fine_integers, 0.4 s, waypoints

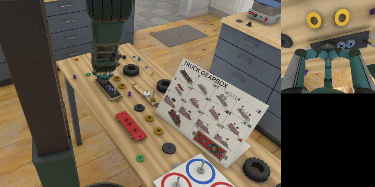R 160 504 55, 0 0 -100, -49 -87 0, 3, tips 0 -10 135, 9 5 136, -8 5 136. Base. Camera -57 -584 836, 29 72 -63, 94 -33 5
16039,50393,5525,30403,-7881,53,275,0,-986,13533,877,506,13583,-783,452,13575,0,0,0

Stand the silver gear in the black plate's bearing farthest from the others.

15995,50304,4618,30488,-7546,-7,11,0,-116,12925,-359,-157,12591,356,-212,12595,0,0,5
